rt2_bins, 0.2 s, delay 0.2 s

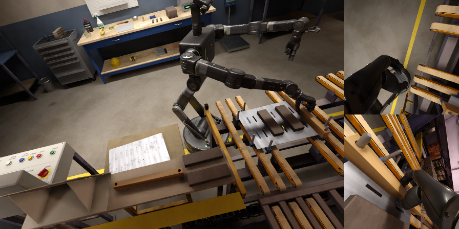R 731 -168 193, 27 -25 -93, 78 62 6, 43, tips 15 18 125, 24 76 126, 6 76 125, -10 41 66, -22 39 59. L 606 236 310, -3 -65 -76, 2 -76 65, 28, tips 15 -26 124, 24 -68 125, 6 -68 125, -10 -40 66, -21 -39 59. Base. Camera 504 -1137 1065, -45 55 -70, 87 46 -18

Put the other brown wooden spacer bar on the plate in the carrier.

0 127 127 157 128 128 128 141 128 128 128 128 128 128 128 128 128 128 128 128 128 128 128 128 128 128 128 128 128 181 128 128 128 128 128 128 128 128 128 128 128 128 128 128 128 128 128 128
